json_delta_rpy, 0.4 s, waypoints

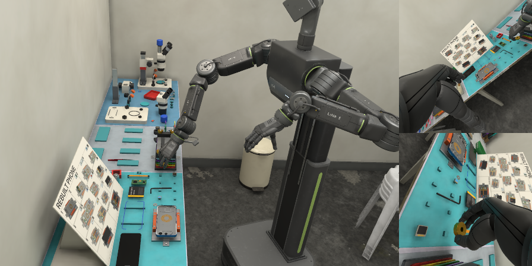R 597 -96 75, 21 -28 -94, 72 69 -4, 20, tips 12 21 104, 20 54 106, 5 53 105, -8 33 50, -18 33 45. L 387 323 387, 0 0 -100, -97 26 0, 81, tips 13 10 103, 18 -89 104, 3 -90 105, -11 -90 102, -24 -88 86. Base. Camera 991 1235 1016, -33 -81 -48, -94 34 7

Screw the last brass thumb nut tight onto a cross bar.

{"right": {"position": {"x": -42.3, "y": -44.2, "z": 73.9}, "rotation": {"roll": -0.1, "pitch": 0.4, "yaw": 15.5}, "grip": 0.06, "thumb": {"thumb_x": 2.0, "thumb_y": 14.5, "thumb_z": -3.5}, "index": {"index_x": -1.0, "index_y": -9.6, "index_z": -2.5}, "middle": {"middle_x": 0.1, "middle_y": -5.0, "middle_z": -1.9}, "ring": {"ring_x": -1.0, "ring_y": 1.0, "ring_z": -1.3}, "little": {"little_x": -0.1, "little_y": 1.4, "little_z": -1.7}}, "left": {"position": {"x": -0.4, "y": 0.3, "z": 0.1}}, "base": {"forward": -0.1, "left": 0.1, "turn_left": 0.0}}
